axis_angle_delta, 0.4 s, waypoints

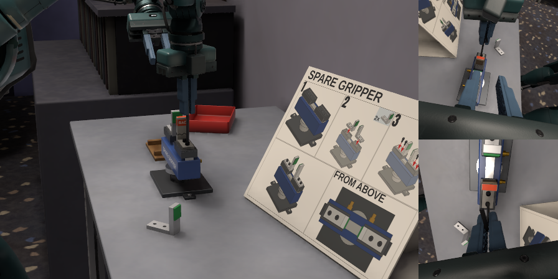R 453 13 191, 0 0 -100, 96 28 0, 5. L 434 173 264, 0 -81 -58, -100 1 -1, 26. Base. Camera 144 -1206 541, 27 91 -31, 96 -28 0

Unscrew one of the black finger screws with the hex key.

right position: 0.0 -0.1 1.9; rotation: 0.37 0.66 0.65 0.1; gripper: 0.0
left position: 0.1 0.0 0.0
base: 0.0 0.0 0.0
